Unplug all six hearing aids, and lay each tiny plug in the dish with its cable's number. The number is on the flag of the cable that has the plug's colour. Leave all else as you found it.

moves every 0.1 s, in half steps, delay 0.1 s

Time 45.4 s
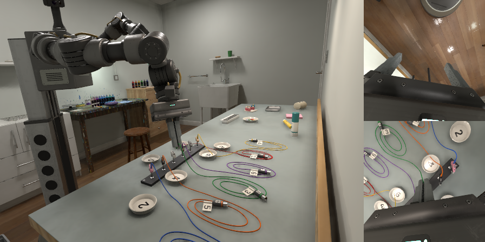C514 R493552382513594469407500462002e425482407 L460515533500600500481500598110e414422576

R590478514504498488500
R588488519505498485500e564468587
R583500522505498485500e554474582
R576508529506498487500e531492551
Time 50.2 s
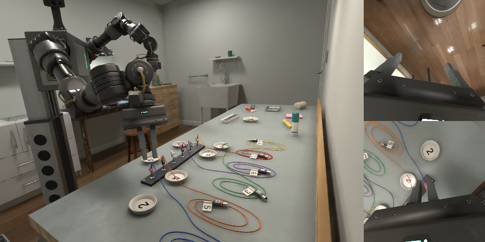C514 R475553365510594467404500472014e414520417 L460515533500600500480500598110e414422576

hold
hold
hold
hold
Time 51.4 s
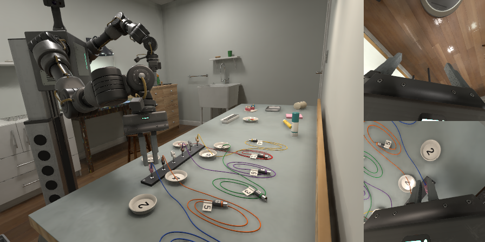C514 R476557364509594467404500472014e411519414 L460515533500600500481500598110e414422576

hold
hold
hold
R500500500500500500486
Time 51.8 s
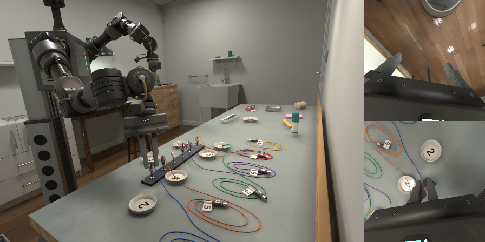C514 R476558364510594467404500472014e411519414 L460515533500600500481500598110e414422576

hold
hold
R498498501
hold
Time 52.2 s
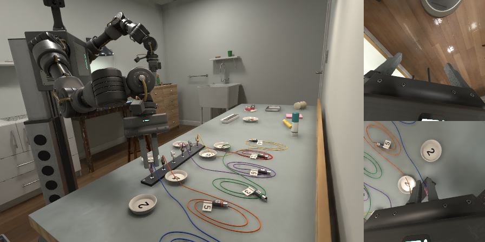C514 R476558364510594467404500472014e411519413 L460515533500600500481500598110e414422576

hold
hold
hold
R500498500
R502496499
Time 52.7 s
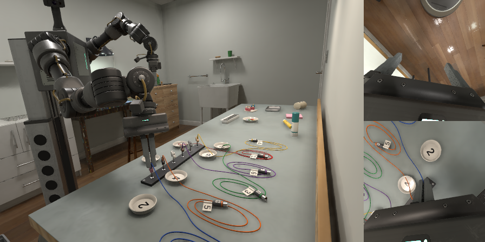C514 R476558364510594467404500472002e411519414 L460515533500600500481500598110e414422576

R502492496
R503486493
R502480492
R502474492
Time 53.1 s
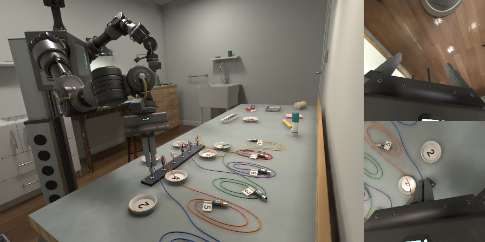C514 R476556363509594468404500472002e411518413 L460515533500600500481500598110e414422576

R501478495
hold
hold
hold
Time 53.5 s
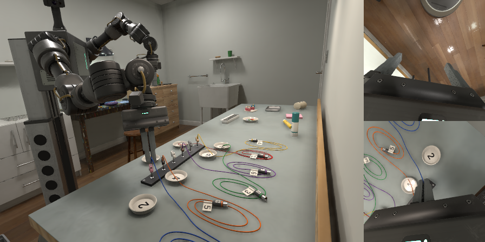C514 R476553362510594467404500472002e413516413 L460515533500600500480500598110e414422576

R498490497
R495480491
R486476473503510493500
R476482456506518487500
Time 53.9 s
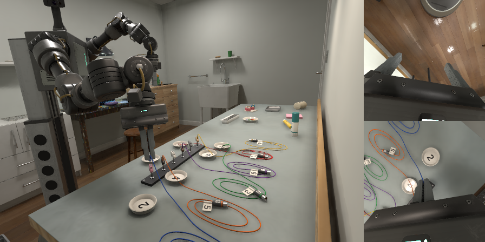C514 R476551361510594467404501473002e413516413 L460515533500600500481500598110e414422576

R469494444509524483500
R469506444510526482500
R478524448510528482500
R489538455509528480500
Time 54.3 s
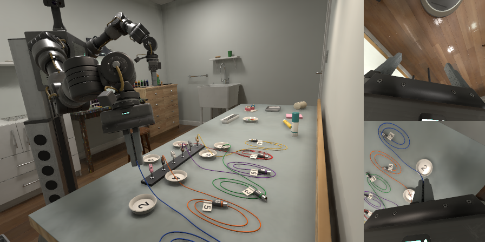C514 R470550350515595472401513490002e409514408 L460515533500600500481500598110e414422576

R501552467508528481500
R507556477507524484500
R511552484505518490500
R512544488503510493500
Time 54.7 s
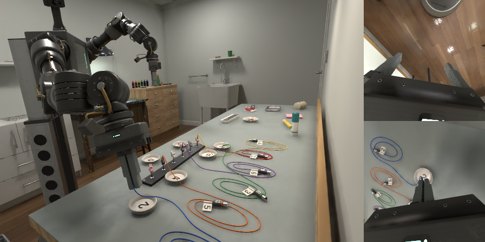C514 R471560343521594474403524509002e403514403 L460515533500600500480500598110e414422576

R508530493
R502518496
R501508497499500498500
hold
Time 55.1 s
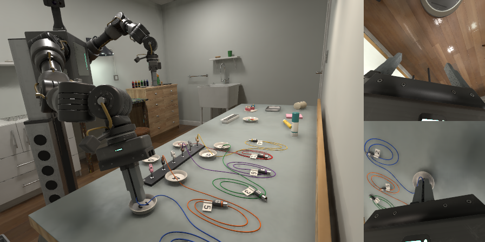C514 R472566341523594474404526512002e402513402 L460515533500600500481500598110e414422576

hold
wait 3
R502498503
hold
hold
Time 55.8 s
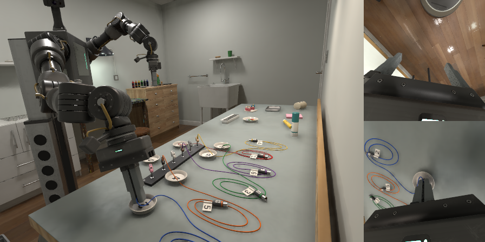C514 R472566342523594474404527512002e402513402 L460515533500600500481500598110e414422576

hold
R498500501500500500512
hold
hold
hold
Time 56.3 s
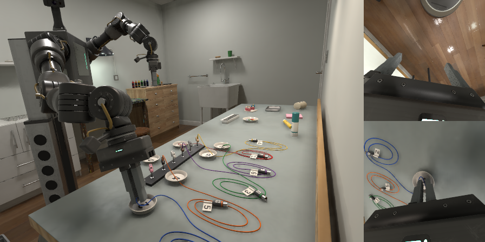C514 R472566342523594474404526512014e402513403 L460515533500600500481500598110e414422576

R501496502
R496484505
R492466510
R488444519497494507500
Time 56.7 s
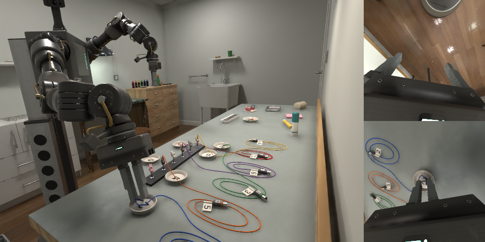C514 R472564342523594474404527512014e402513403 L460515533500600500480500598110e414422576

R489428532494486513500
R499428552492480519500
R510444571492480519500e551514551
R524466583491480520500e556518562
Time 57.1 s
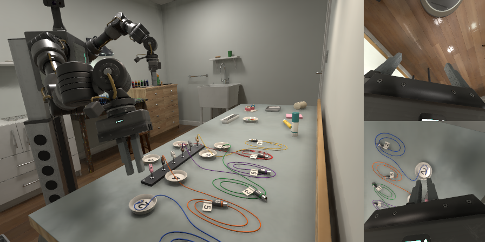C514 R470552350517594472402519501014e406515406 L460515533500600500481500598110e414422576

R534484587492480521500e550516561
R539496589492480521500
R540502586492482519500
R534510573494486513500
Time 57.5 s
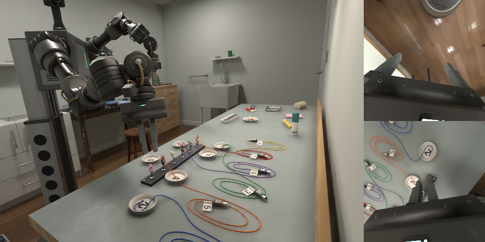C514 R477549367509594468401505487014e416518418 L460515533500600500481500598110e414422576

R528516555
R516520527499498503500
R506520506
hold
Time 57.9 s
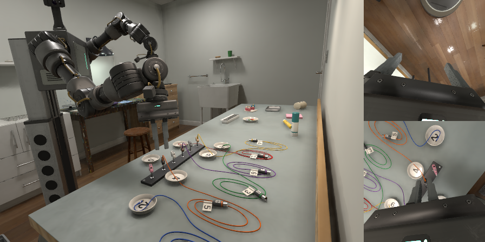C514 R482552377506594466402500482014e419520424 L460515533500600500481500598110e414422576

hold
hold
hold
R502508499
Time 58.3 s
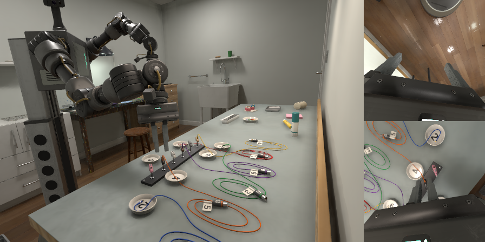C514 R482553376506594466402500483014e418520423 L460515533500600500481500598110e414422576

R501518495
R502522492
R502518492
R501512495
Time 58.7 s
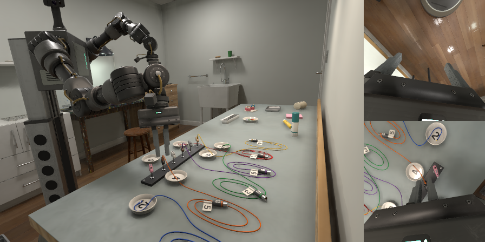C514 R482556375506594466402500483014e417520421 L460515533500600500481500598110e414422576

R500508500
hold
R500500500
R500500500500500500486
hold
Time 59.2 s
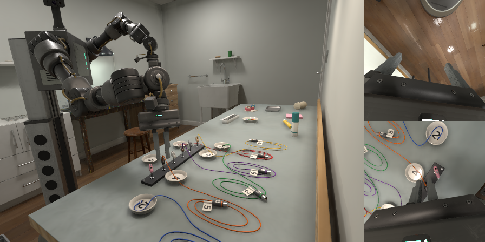C514 R482558375506594466402500483014e416520420 L460515533500600500481500598110e414422576

hold
R500498500
hold
R502496499
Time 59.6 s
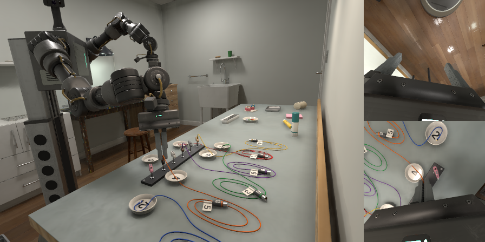C514 R482558375506594466402500483002e416519420 L460515533500600500481500598110e414422576

R501492497
R501488495
R504482491498500497500
R507480484494500490500
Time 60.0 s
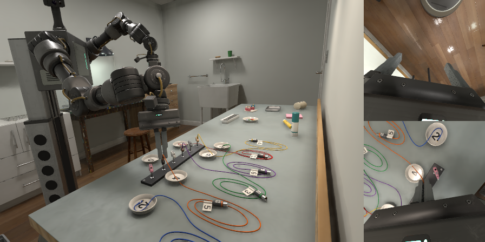C514 R482557374505594467402499482002e416519420 L460515533500600500481500598110e414422576

R511482479488500484500
R516484476482500478500
R521482476478500476500
R522482475477500474500
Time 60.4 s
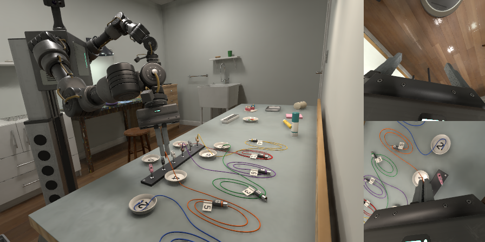C514 R485553370516589458402509482002e413520416 L460515533500600500481500598110e414422576

R525484476478498471500
R526486477479498473500
R525486480481498476500
R520488483489500486500
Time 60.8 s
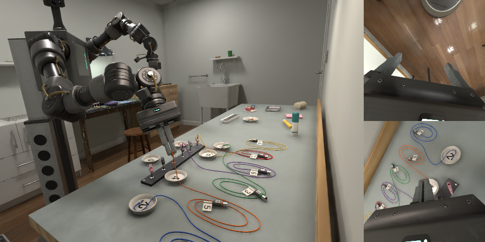C514 R490550365531577445405524479002e403519408 L460515533500600500481500598110e414422576

R514490489
R506492494
R501492502
R499492503
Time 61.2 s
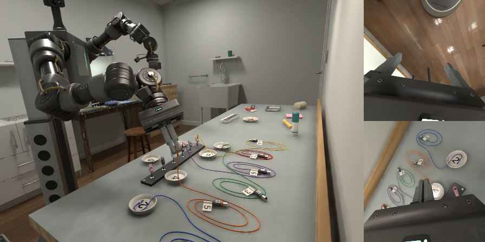C514 R493548363535574443406527479002e401517404 L460515533500600500481500598110e414422576

R499492503
R499492503
R498492504
R498492504
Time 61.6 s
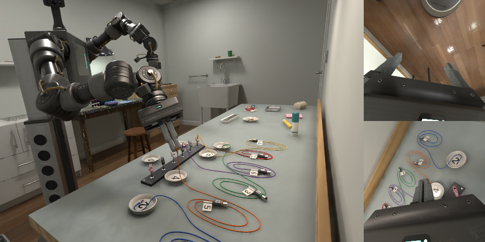C514 R493547363535574443406527479002e401517405 L460515533500600500481500598110e414422576

R499492503
R499492503
R499492503
R499492503
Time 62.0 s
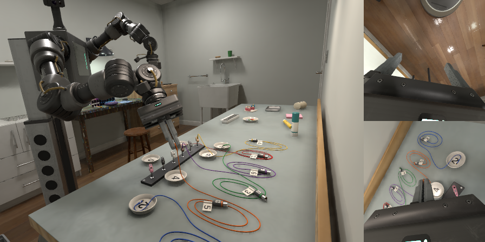C514 R492545364535574443406527479002e402517405 L460515533500600500481500598110e414422576

R499490503
R498490504
R498492504
R499492503
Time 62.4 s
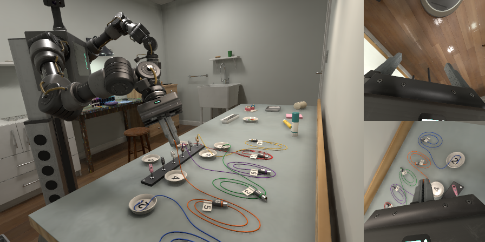C514 R492543365535574443406527478002e402517406 L460515533500600500481500598110e414422576

R499492503
R499492503
R499494503
R499492503
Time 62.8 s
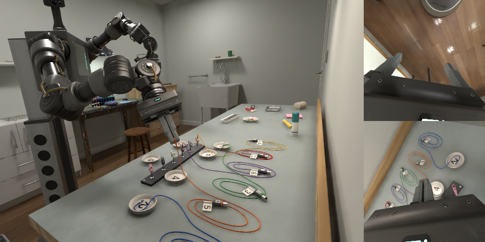C514 R492542365535574443406527479002e403518406 L460515533500600500481500598110e414422576

R499492505
R499492505
R499492503
R499490503
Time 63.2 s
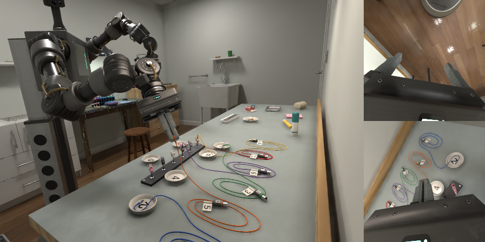C514 R492541366535574443406527479002e403518407 L460515533500600500481500598110e414422576

R499490503
R499492503
R498494501
R498496501
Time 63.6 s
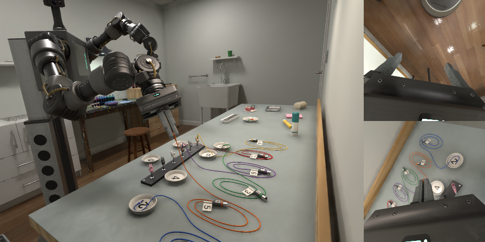C514 R492539366535574443406527479002e404518408 L460515533500600500481500598110e414422576

hold
hold
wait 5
R483502494
R462506488
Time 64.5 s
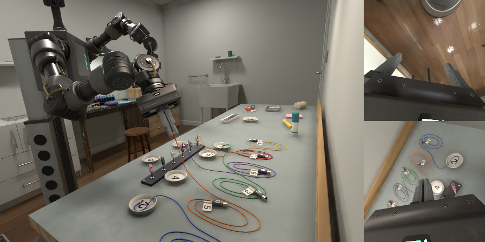C514 R492539366535574443406527479002e404518408 L460515533500600500481500598110e414422576

R436512478505498501500
R415520472512496504500
R406530475516496507500
R405540485518496510500e509558569
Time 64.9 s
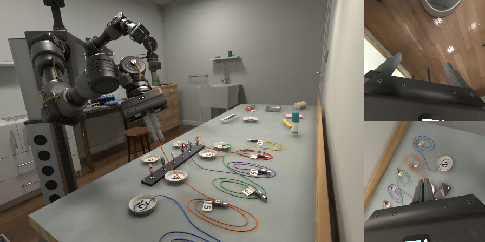C514 R480541362535577446406528478002e399525410 L460515533500600500481500598110e414422576

R408550502519496512500e520560588
R414562519522496513500e523554593
R422566533519496512500e519542586
R433568545521496511500e517534579
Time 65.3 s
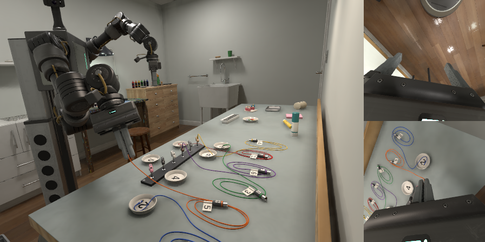C514 R462551361532585458406525478002e401536426 L460515533500600500480500598110e414422576

R461558563522496513500e524524574
R493544581522496513500e534510573
R525524592521494511500
R545508594521494511500
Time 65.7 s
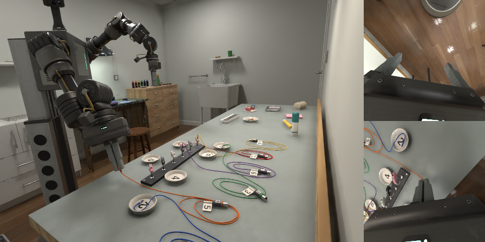C514 R453563373526592472405521479002e406541441 L460515533500600500481500598110e414422576

R555498595520496509500
R556494590517496509500e530490543
R551500574
R543508560
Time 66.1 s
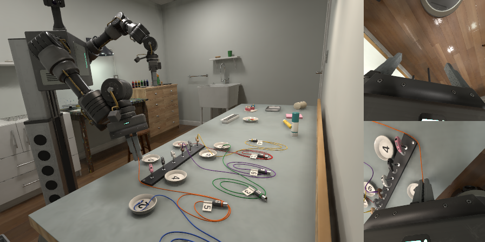C514 R463563391521597485404517478002e414539452 L460515533500600500480500598110e414422576

R527514533
R513516513
R503512501502500499500
hold
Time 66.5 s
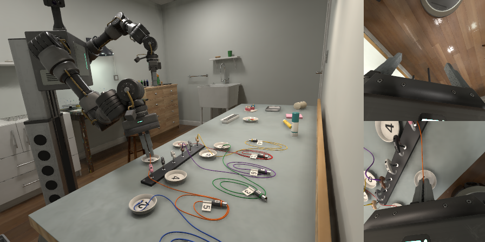C514 R469566400520597486404517478002e413540454 L460515533500600500481500598110e414422576

hold
hold
R501500502
hold
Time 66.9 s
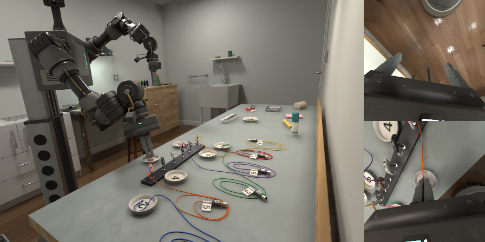C514 R469566399520597487404517478002e413540454 L460515533500600500481500598110e414422576

R500500500500500500512
hold
hold
hold
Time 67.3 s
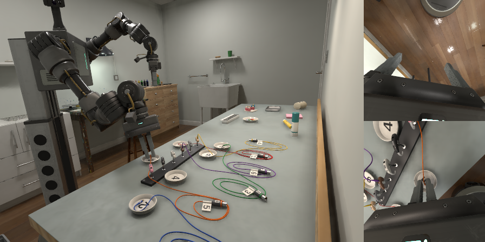C514 R469566399520597487404517478015e413540454 L460515533500600500481500598110e414422576

R498490501
R495472503
R496460500500498500500e513492506
R502458492499496503500e498498485
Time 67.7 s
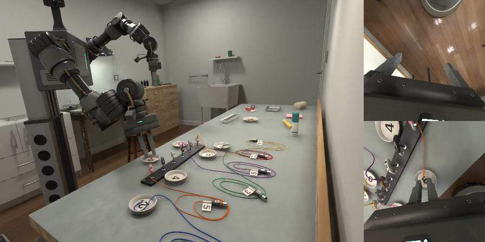C514 R469564400521597487404517478014e414540455 L460515533500600500481500598110e414422576

R509460483500494504500e483504459
R511460479500492504500e471506443
R520466467500490504486e478492429
R540476443500488504500e508464423
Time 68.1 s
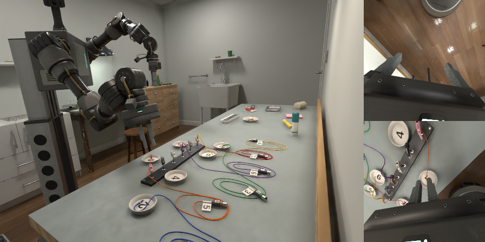C514 R470556397519598488405515474014e412540449 L460515533500600500481500598110e414422576

R559488423500484507500
R570498414500482507500
R570510414500482507500
R563528422501484506500
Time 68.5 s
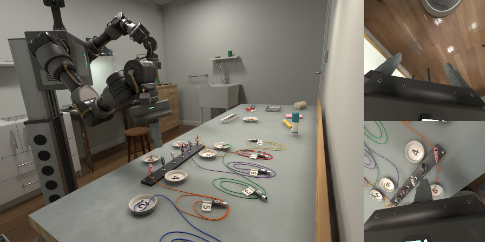C514 R481553383514598490407510464000e417529432 L460515533500600500480500598110e414422576

R551546437500486504500
R531560463501492502500
R516558484500496500500
R510542497
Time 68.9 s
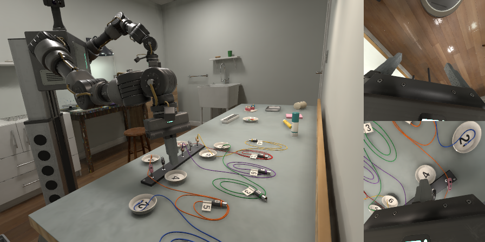C514 R491561370510599492410506456000e422512419 L460515533500600500481500598110e414422576

R508524502
R509510504
R514502508
R522500513
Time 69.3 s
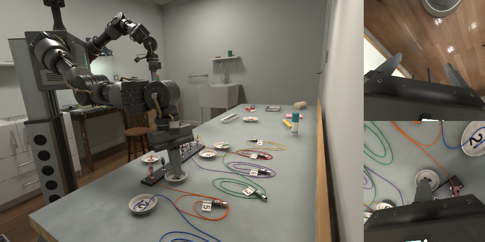C514 R492568370511599492411506455000e423509418 L460515533500600500481500598110e414422576

R527498514
R530498515
R527498514
R524500513
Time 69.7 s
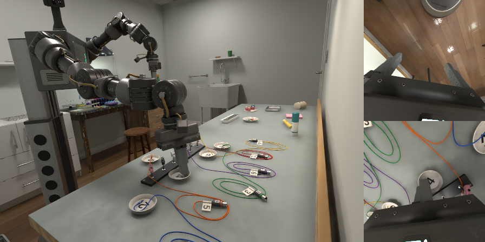C514 R497568372511599492411506455000e427504419 L460515533500600500481500598110e414422576

R518500510
R513498506
R505490504
R497474502
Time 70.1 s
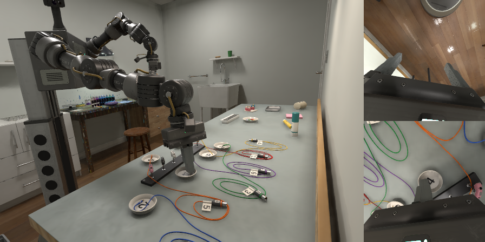C514 R501568374511599492411506455000e431496420 L460515533500600500481500598110e414422576

R491466501
R491464501
R495474503
R498486504
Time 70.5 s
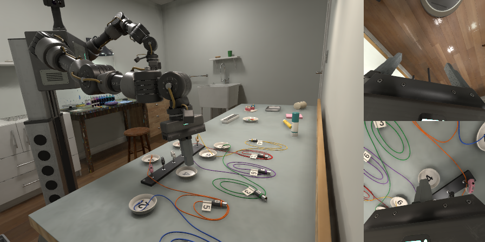C514 R500562374511599492411506455000e428502420 L460515533500600500481500598110e414422576

hold
hold
hold
R497482499500500500514
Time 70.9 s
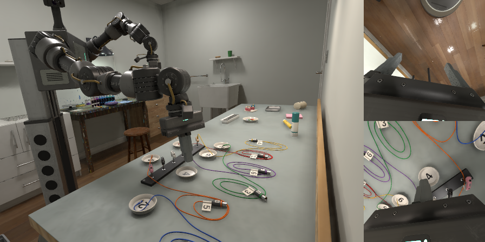C514 R500560375511599492411506455000e428503420 L460515533500600500481500598110e414422576

R497464507
R501448529495508499500
R506444557488516500500
R513460581484522500500
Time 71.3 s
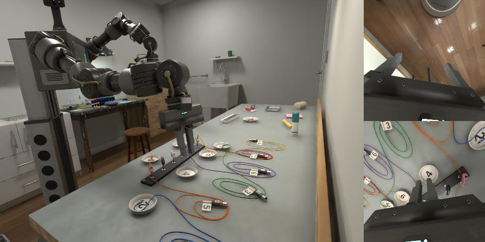C514 R500554377511599490410506457014e428506421 L460515533500600500481500598110e414422576

R520476595484524500500
R524492602484524500500
R526498601484524500500
R526502601484522500500
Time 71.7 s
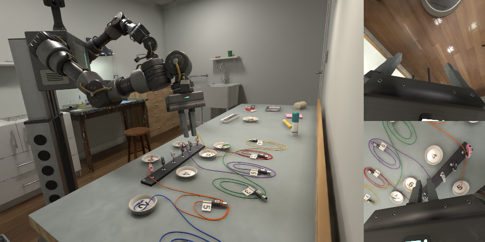C514 R503548394509597478404502471014e428515432 L460515533500600500480500598110e414422576

R525504597486520499500
R523510584490514499500
R519514563496508500500
R512518535498504501500
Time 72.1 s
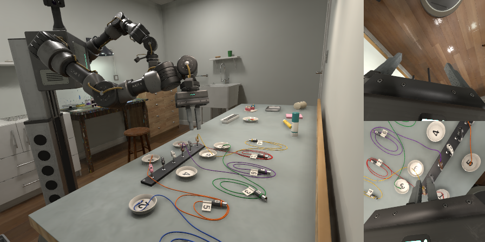C514 R508549413506594467401500484014e431517440 L460515533500600500481500598110e414422576

R506520510
hold
R499506498
hold
